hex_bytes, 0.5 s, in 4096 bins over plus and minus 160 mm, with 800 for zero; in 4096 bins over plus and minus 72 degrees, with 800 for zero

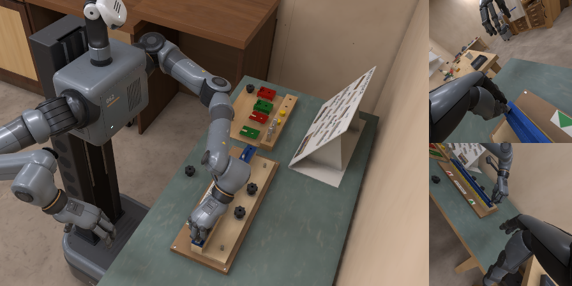R -272 998 664, 0 100 0, 100 0 -9, 96, tips 17 -13 122, 29 106 123, 6 107 125, -18 107 121. L 18 1089 734, -4 100 -4, 68 6 73, 0, tips 17 -39 124, 24 -52 125, 6 -53 124, -13 -42 59. Camera 1179, 4 70 71, 100 -6 0

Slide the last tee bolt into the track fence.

80180180080080080000080080080080080080080080080080080080081182681F7F284F77BFFF800800800800800800800800800800800800
